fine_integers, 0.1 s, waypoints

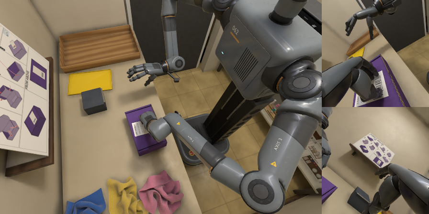R 475 -189 180, 77 2 -64, 64 8 77, 96, tips 17 -13 122, 29 106 123, 6 107 125, -18 107 121. L 472 24 88, 0 -3 -100, -20 98 -3, 34, tips 16 -21 124, 26 -72 125, 6 -72 125, -15 -72 121. Base. Camera 545 345 857, -17 -46 -87, -95 29 4
47501,-18887,17965,16211,17662,7807,9600,1698,-1300,12180,2907,10606,12346,560,10677,12451,-1797,10682,12118,47223,2432,8815,-3226,31232,-546,3396,1576,-2135,12358,2579,-7188,12472,560,-7173,12486,-1487,-7248,12086,0,0,0

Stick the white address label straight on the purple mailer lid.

47478,-18984,17882,16164,17634,7822,9600,1736,-1268,12152,2864,10536,12370,560,10636,12438,-1833,10697,12113,47107,2419,8419,-3085,31304,-697,3103,1778,-2444,12357,2581,-7211,12399,560,-7172,12490,-1532,-7242,12089,26,-2,-8
